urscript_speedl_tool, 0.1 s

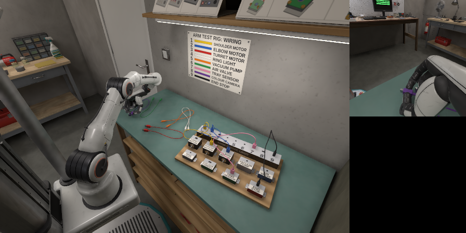R -346 699 974, -14 85 -51, -98 -5 20, 0, tips 24 52 154, 26 80 156, 10 64 89, -15 60 80, -31 59 73. Base. Camera 731, -4 60 80, 100 7 0

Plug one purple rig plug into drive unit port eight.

speedl(in_tool([0.050, -0.046, -0.069, -0.11, 0.00, 0.34]), a=5)
rq_move(255)
set_thumb([0.000, 0.000, 0.000])
set_index([0.000, 0.000, 0.000])
set_middle([0.000, 0.000, 0.000])
set_ring([0.000, 0.000, 0.000])
set_little([0.000, 0.000, 0.000])
set_base([0.000, 0.000, 0.00])
